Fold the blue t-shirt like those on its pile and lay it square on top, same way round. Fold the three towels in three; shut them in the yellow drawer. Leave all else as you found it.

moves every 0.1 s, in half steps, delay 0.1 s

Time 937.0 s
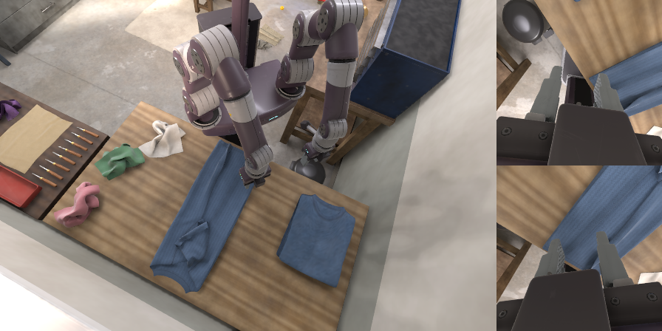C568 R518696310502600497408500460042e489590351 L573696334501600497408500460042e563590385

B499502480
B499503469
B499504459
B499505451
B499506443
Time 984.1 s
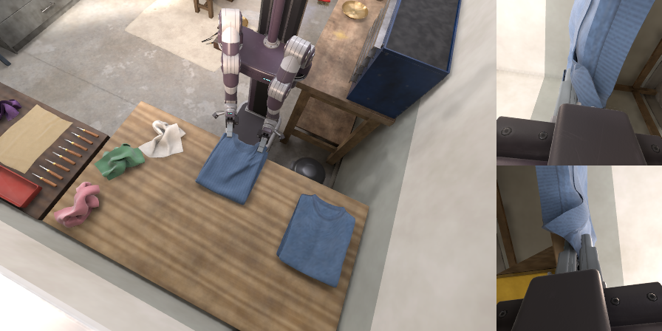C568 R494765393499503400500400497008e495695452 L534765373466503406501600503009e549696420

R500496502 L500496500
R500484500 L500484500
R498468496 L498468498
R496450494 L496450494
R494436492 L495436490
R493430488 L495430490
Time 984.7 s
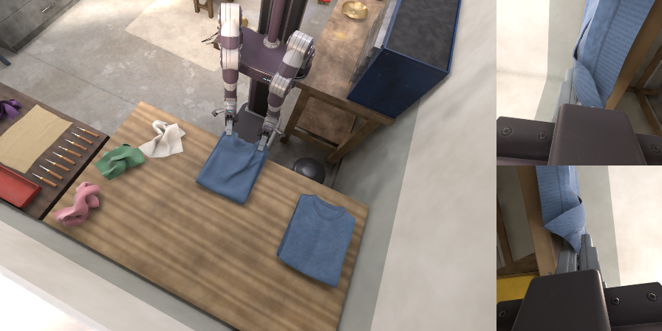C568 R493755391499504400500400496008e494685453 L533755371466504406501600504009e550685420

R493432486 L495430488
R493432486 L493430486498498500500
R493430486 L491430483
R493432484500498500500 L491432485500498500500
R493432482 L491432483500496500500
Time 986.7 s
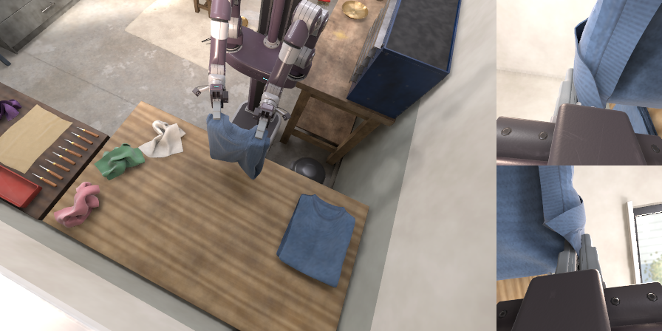C568 R482682369505503400500400497008e487633476 L522683349473504404501600504009e562630445

R489436479500498500500 L489434479498498500500
R491448483 L491446483
R495462490 L495462490
R498480496 L498480496
L500492502
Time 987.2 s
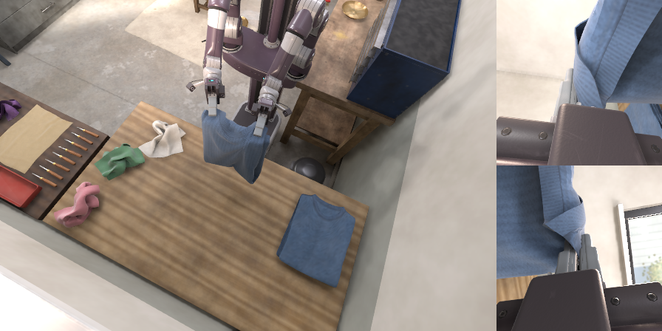C568 R480670364505504400500400496008e487630478 L520671345474504403501600503009e564626447

hold
hold
hold
hold
hold
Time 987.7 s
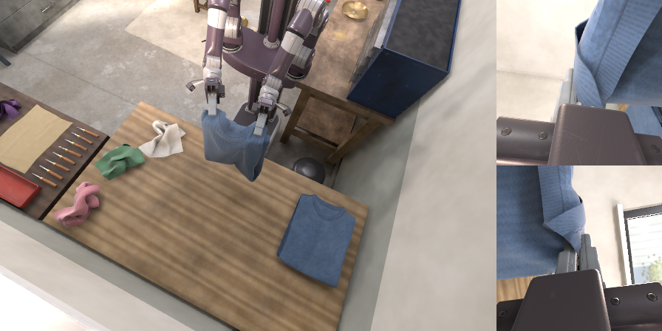C568 R480670364505504400500400496008e487630478 L520671345474503403501600503009e564626447

hold
hold
hold
hold
hold
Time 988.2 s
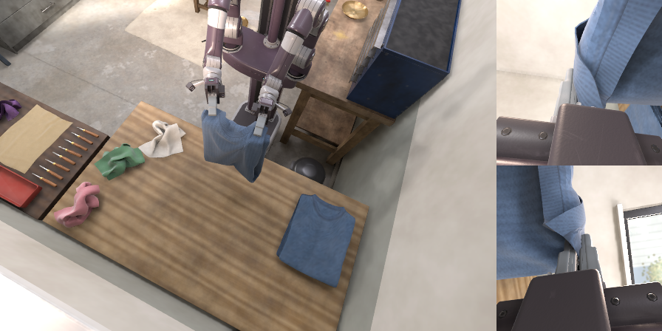C568 R480670364505504400500400496008e487630478 L520671345474503403501600503009e564626447

hold
hold
B501500500
B507501501
B519502503
B533503505
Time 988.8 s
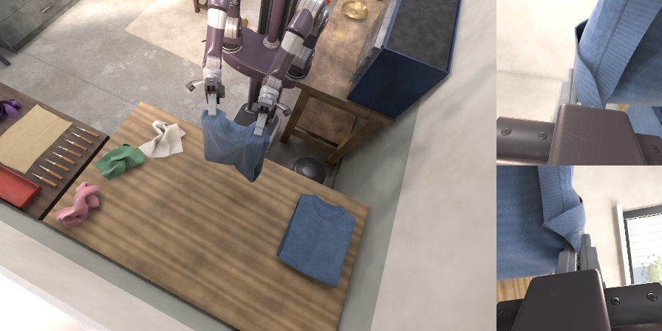C568 R480669362506503400501400497008e486630474 L520670343475503403501600503009e563626443

B544504507
B552504508
B556505508
B557505508
B554505508
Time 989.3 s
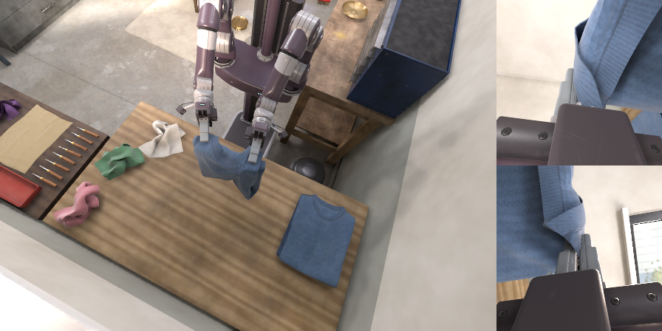C568 R473670332509504400500400496008e477630446 L514671314477503403501600503009e555626417

B547504507
B538503506
B525502504
B512501502
B505500505
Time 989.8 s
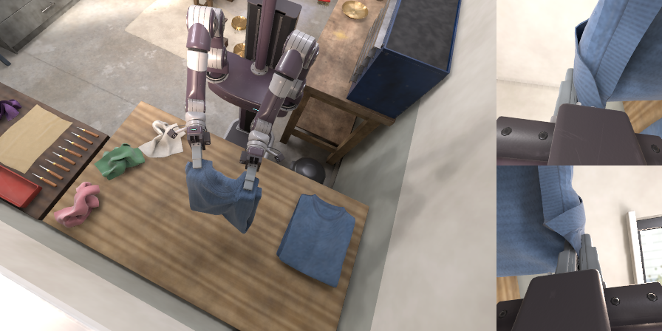C568 R471671313511504401500400496008e472629429 L512671296479503402501600503009e550626402

B506500515
B511500527
B517500538
B523499549
B527499558
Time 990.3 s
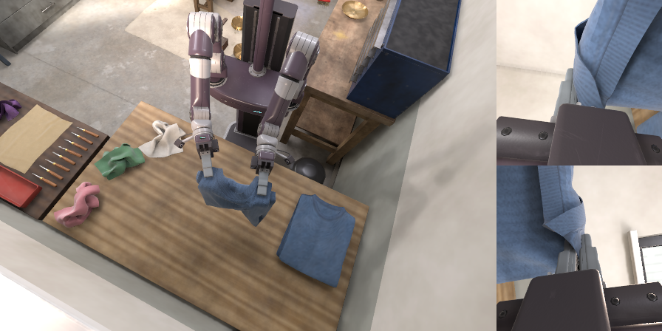C568 R485670302522504403501400496008e473630415 L528671289491503400501600503009e553626397

B530500566
B532500570
B533500574
B534501575
B534501574
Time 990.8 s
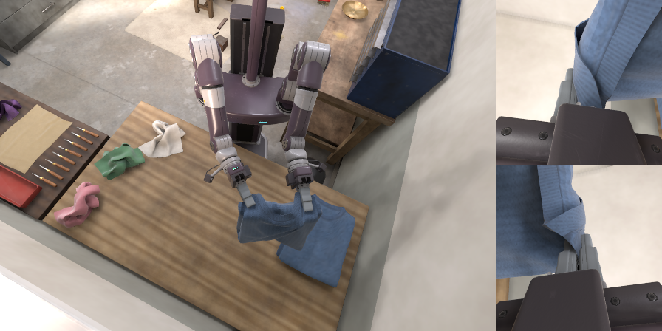C568 R523670280548504412502400497008e480630385 L567671279518503402500600503009e563626390

B533500572
B530500567
B527500559
B523499551
B518499541
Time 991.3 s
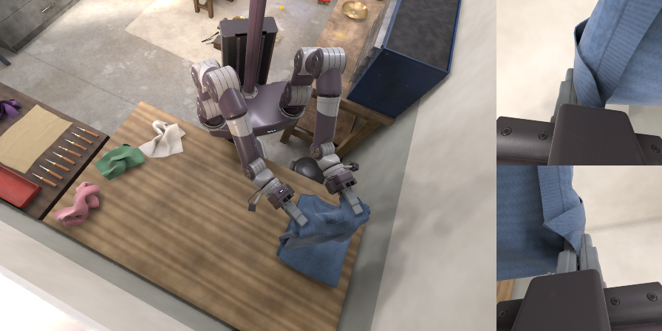C568 R561670269567504426503400497008e493630362 L604671280541503409499600503009e573626387

L498496504 B514500530
B508500518
hold
hold
hold
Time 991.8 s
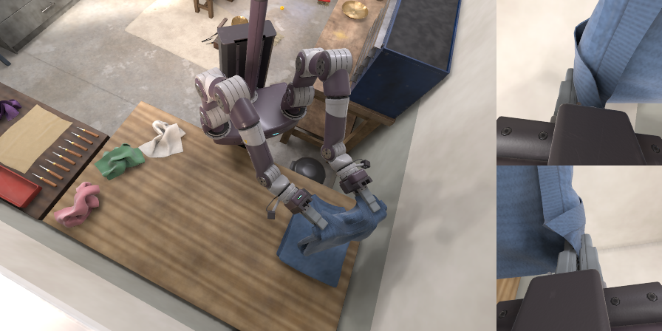C568 R570670269572504431503400498008e498630357 L613671282547503412499600503009e575626386

hold
hold
hold
hold
hold
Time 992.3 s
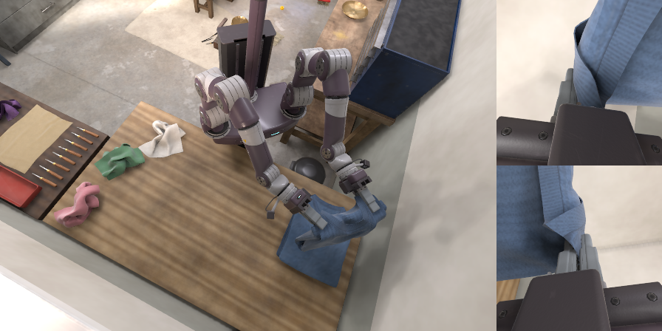C568 R570670268572504431503400497008e498630357 L613671281547503412499600503009e575626386

hold
hold
hold
hold
hold
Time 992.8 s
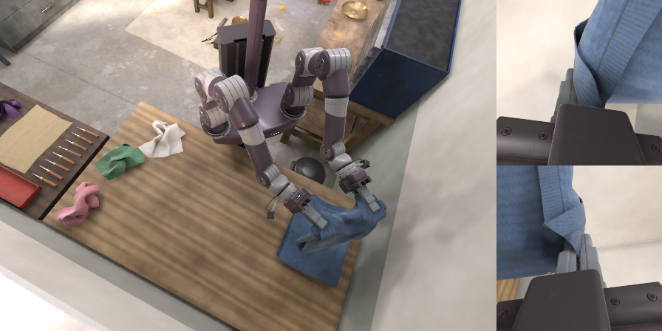C568 R570670268572504431503400497008e498630357 L613671281547503412499600503009e575626386

hold
hold
hold
hold
hold
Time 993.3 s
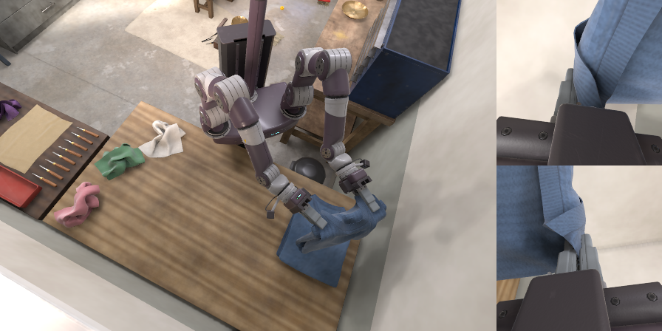C568 R570670268572504431503400497008e498630357 L613671281547503412499600503009e575626386

hold
hold
hold
hold
hold
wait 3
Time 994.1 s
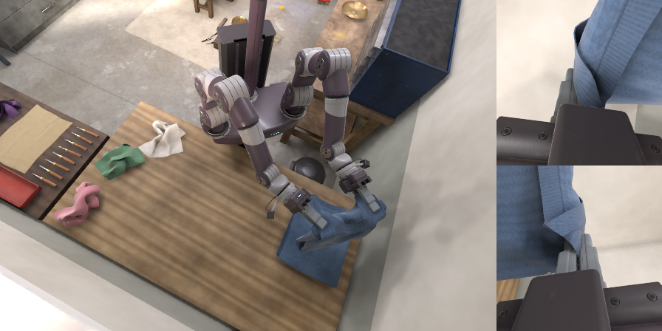C568 R570670268572504431503400497008e498630357 L613671281547503412499600503009e575626386

hold
hold
R496500498500504500500 L498500492500502500500
R492502492500506500500 L497502480500506500500
R491502485500510500500 L496502468500510500500
R489504483500514500500 L494504458500512500500
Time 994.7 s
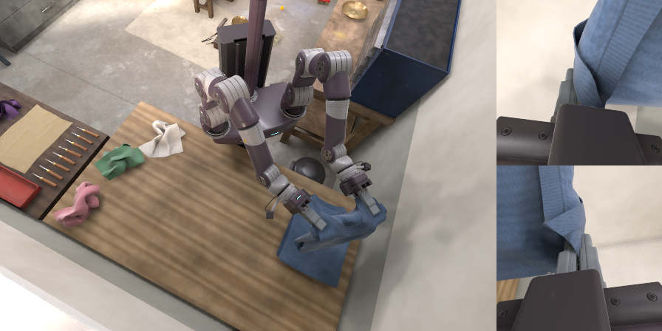C568 R569671266569504427502400497008e498630356 L613671277543504410499600503009e576628383

R489504483500516500500 L495506454502512500500
R489504483500516502500 L493504455502514500500
R489502483500514502500 L491504455500514500500
R489502483500514500500 L491504455500514500500
R489504481500516500500 L493504455500512500500
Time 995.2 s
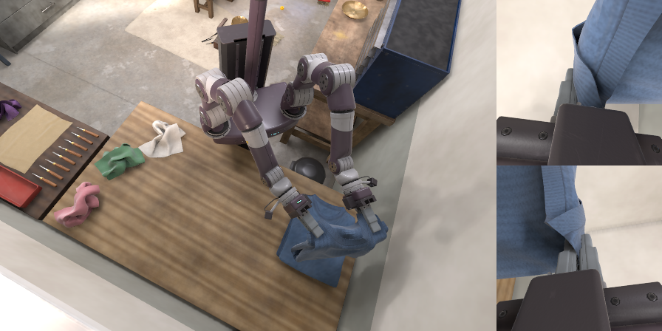C568 R567673261558505419503400496008e500631355 L611673263532505405499600505009e579632374

R491504483500516500500 L493504455500512500500
R491504483500514500500 L491504455500514500500
R491504483500514502500 L488504457500514500500
R491504483500516502500 L488504457502512500500
R491504483500516500500 L488504457502512500500
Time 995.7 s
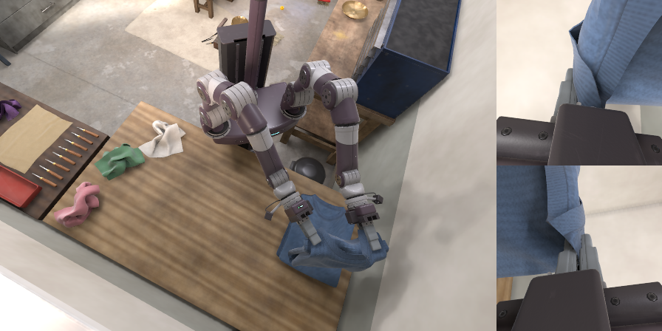C568 R565675255546506411503400495008e504633353 L609675250521506402499600506009e582638365

R493502484498514500500 L488504457500514500500
R493504484500514500500 L489504455500514500500
R493504484500516500500 L489504455500512500500
R495506484500516502500 L486504457500512500500
R495504484500514502500 L484504457500514500500
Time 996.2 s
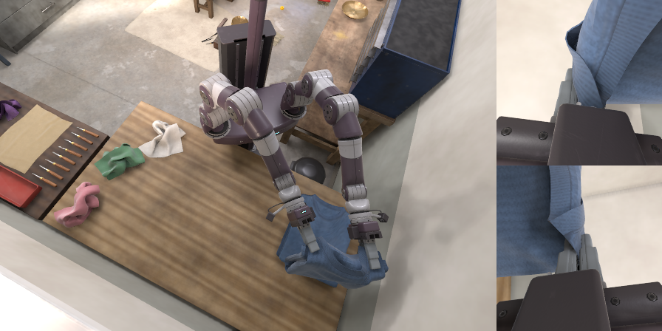C568 R563676250533506406502400494008e508635350 L606677237509507401500600507009e585645356

R495504484500514500500 L486502459500514500500
R497502488500512500500 L490502467500510500500
R496502494500508500500 L491500479500506500500
R498498498 L494498492
R498496502
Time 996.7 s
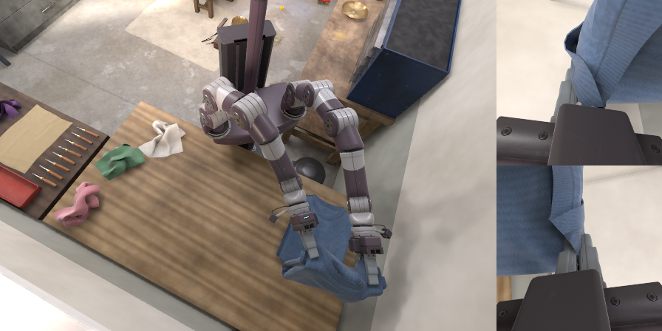C568 R563677246525507403501400493008e511637348 L604678228501507400500600507009e587651350

hold
hold
hold
hold
L498498502
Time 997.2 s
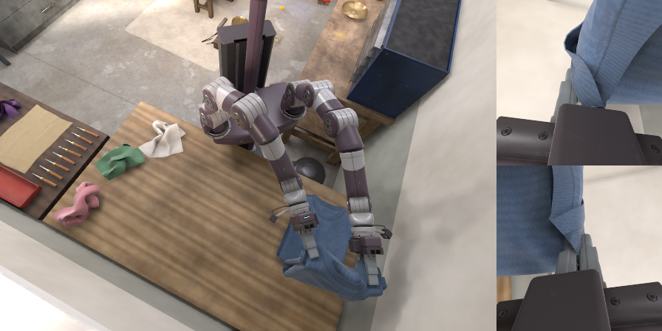C568 R563677246525507403501400493008e511637348 L604678228501507400500600507009e587651350

hold
hold
hold
hold
hold
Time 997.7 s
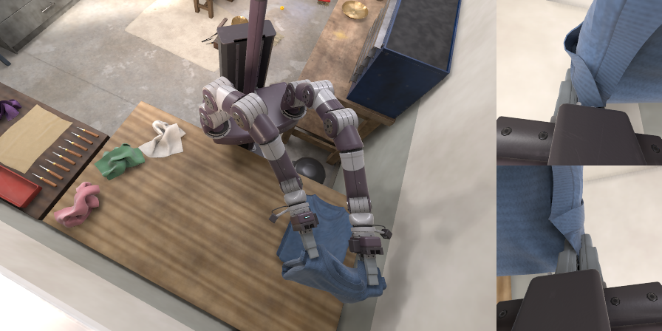C568 R563677246525507403501400493008e511637348 L604678228501507400500600507009e587651350

hold
hold
hold
hold
hold
R498510504 L500510504
